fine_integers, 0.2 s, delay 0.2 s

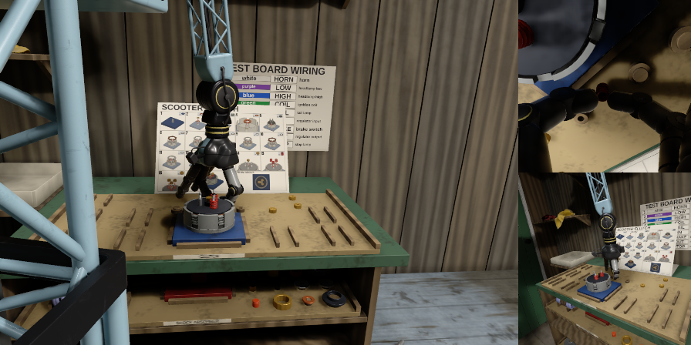R 636 -54 46, 1 0 -100, 48 88 0, 9, tips 0 -19 158, 30 112 167, 0 13 160, -30 117 164. Camera -281 -303 405, 95 15 -28, 16 -99 4
63590,-5378,4562,7775,30353,-14,920,0,-1944,15811,3034,11242,16720,0,1306,15999,-3034,11682,16360

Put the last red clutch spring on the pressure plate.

59588,-5099,11145,12298,28931,93,0,0,-1562,15610,3034,10861,16968,0,823,15721,-3034,10590,17066
